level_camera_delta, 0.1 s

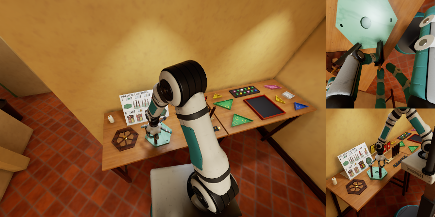R -58 803 424, 0 100 1, -20 1 -98, 26, tips 0 -21 146, 110 -36 132, 12 17 147, -12 17 146, -110 -35 131. Base. Camera 1816, 0 76 64, 100 0 0

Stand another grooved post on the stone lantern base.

R504456502499504500501t500500500i503499497m500501500r499501500l498499498 B500500500
